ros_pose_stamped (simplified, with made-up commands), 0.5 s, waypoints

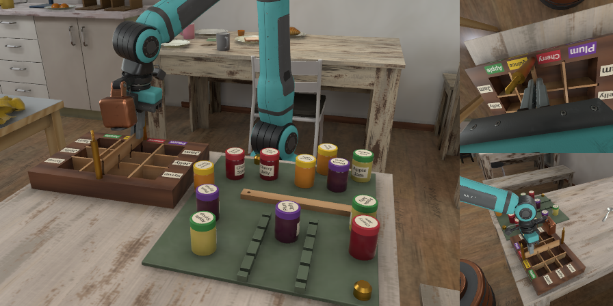R 618 -162 79, 0 -12 -99, -18 98 -12, 4. Camera 1388 472 467, -82 -40 -42, -44 90 -1
pose: {position: {x: 0.6185, y: -0.1623, z: 0.0790}, orientation: {x: 0.090, y: -0.994, z: 0.062, w: 0.004}}
gripper: {position: 0.0038}

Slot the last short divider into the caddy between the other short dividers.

pose: {position: {x: 0.6192, y: -0.1637, z: 0.0724}, orientation: {x: 0.092, y: -0.996, z: 0.010, w: 0.017}}
gripper: {position: 0.0000}
